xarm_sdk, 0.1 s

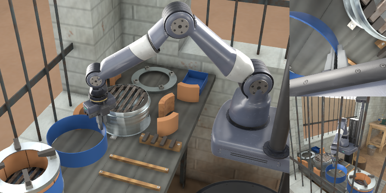R 565 226 103, -1 -1 -100, -56 -83 1, 4. Base. Camera -24 1280 1073, 30 -76 -57, -93 -35 -2
arm.set_servo_cartesian([565.3, 225.5, 103.5, 179.2, 0.1, -34.2])
arm.set_gripper_position(27)
base.move(0.0, 0.0, 0.0)

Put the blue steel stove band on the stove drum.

arm.set_servo_cartesian([551.3, 208.2, 160.4, 179.7, 0.1, -46.6])
arm.set_gripper_position(0)
